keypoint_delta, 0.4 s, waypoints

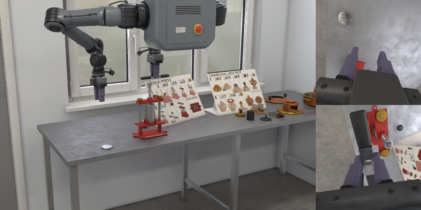R -18 412 2224, 1 100 0, -47 0 88, 24. L -315 523 2148, 0 100 0, -56 0 83, 42. Base. Camera 1529, 0 25 97, 100 0 0

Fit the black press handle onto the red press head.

R495511498494500509505500488 L500500500501499501500499501 B500500500
